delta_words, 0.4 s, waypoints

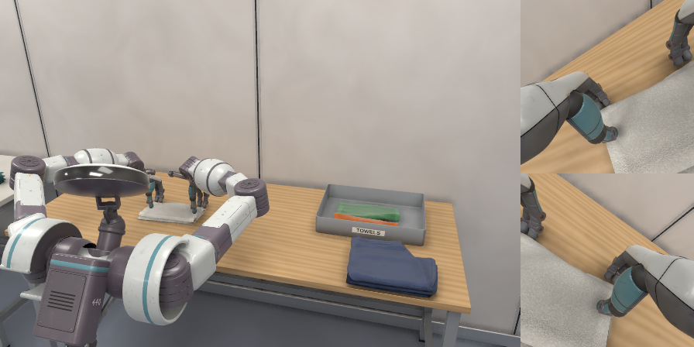R -310 973 1882, -6 99 -10, 28 11 95, 55, tips 22 21 153, 30 95 154, 6 97 154. L -523 973 1941, 3 99 -12, -28 -11 -95, 55, tips 22 -21 153, 30 -96 154, 6 -96 154. Base. Camera 1799, -1 40 92, 100 2 0

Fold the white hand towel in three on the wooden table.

R left 2 near 5 tipnear 1 close 11t500505500i500493500m500492500 L left 1 down 1 near 4 close 11t500496500i500507500m500506500 B500500500
